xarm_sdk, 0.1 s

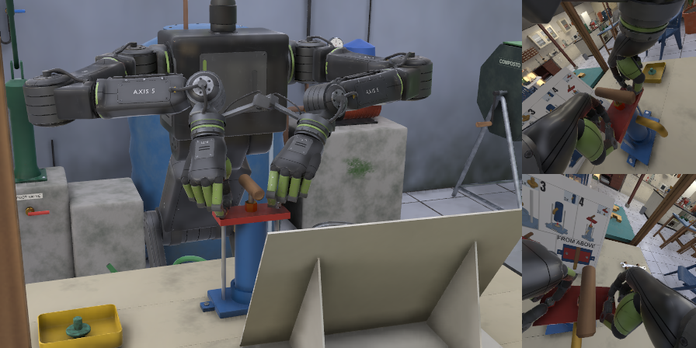R 529 -165 180, 2 20 -98, 87 -49 -8, 2, tips 19 35 105, 19 58 107, 6 45 63, -10 42 57, -22 42 51. L 533 -68 181, -2 -20 -98, -73 67 -12, 1, tips 17 -35 105, 18 -58 109, 7 -44 65, -10 -41 57, -21 -40 52. Base. Camera 1591 -519 612, -89 35 -30, 36 93 1
right.set_servo_cartesian([528.8, -165.0, 179.7, -175.3, -10.7, 59.4])
right.set_gripper_position(15)
right.move_thumb(18.8, 34.7, 105.2)
right.move_index(18.6, 58.1, 106.9)
right.move_middle(6.2, 44.6, 63.5)
right.move_ring(-9.9, 41.8, 56.6)
right.move_little(-22.0, 41.9, 51.4)
left.set_servo_cartesian([533.3, -67.8, 180.9, -172.9, -9.2, -133.8])
left.set_gripper_position(11)
left.move_thumb(17.4, -34.7, 105.3)
left.move_index(18.1, -58.2, 108.8)
left.move_middle(6.8, -43.7, 64.6)
left.move_ring(-9.7, -40.9, 57.2)
left.move_little(-21.2, -40.2, 52.0)
base.move(0.0, 0.0, 0.0)

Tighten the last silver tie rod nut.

right.set_servo_cartesian([527.3, -166.4, 180.4, -170.9, -7.1, 31.2])
right.set_gripper_position(0)
right.move_thumb(17.6, 39.7, 102.3)
right.move_index(19.4, 51.4, 103.9)
right.move_middle(6.2, 44.8, 63.2)
right.move_ring(-9.9, 42.4, 56.1)
right.move_little(-21.6, 41.7, 51.7)
left.set_servo_cartesian([534.2, -68.6, 181.6, -171.4, -8.3, -140.6])
left.set_gripper_position(0)
left.move_thumb(18.6, -42.1, 102.4)
left.move_index(19.8, -48.1, 102.6)
left.move_middle(6.8, -44.7, 62.6)
left.move_ring(-9.8, -41.1, 56.8)
left.move_little(-21.2, -41.2, 51.0)
base.move(-0.1, -0.1, 0.0)
